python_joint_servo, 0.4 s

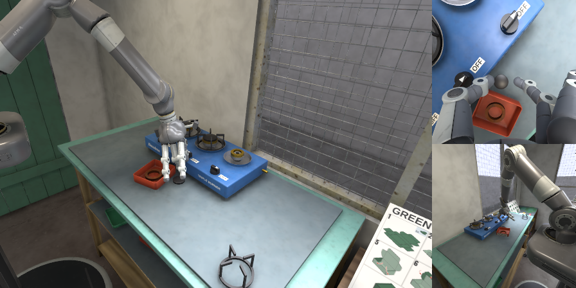R joints -7 42 -32 107 25 28 83, 616 -227 977, 20 -21 -96, -69 -73 2, 40, tips 0 -33 175, 30 125 157, 0 31 178, -30 125 157. Torso joints 867. Base. Camera 193 -949 1515, 55 68 -48, 79 -61 5
arm.servo_j([-0.123, 0.736, -0.566, 1.865, 0.441, 0.481, 1.442])
arm.gripper.move(0.040)
arm.move_thumb(0.000, -0.033, 0.175)
arm.move_index(0.030, 0.125, 0.157)
arm.move_middle(0.000, 0.031, 0.178)
arm.move_ring(-0.030, 0.125, 0.157)
torso.move(0.867)
base.move(0.000, 0.000, 0.000)

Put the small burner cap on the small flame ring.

arm.servo_j([-0.042, 0.735, -0.412, 1.982, 0.567, 0.212, 1.381])
arm.gripper.move(0.041)
arm.move_middle(0.000, 0.032, 0.178)
arm.move_ring(-0.030, 0.124, 0.157)
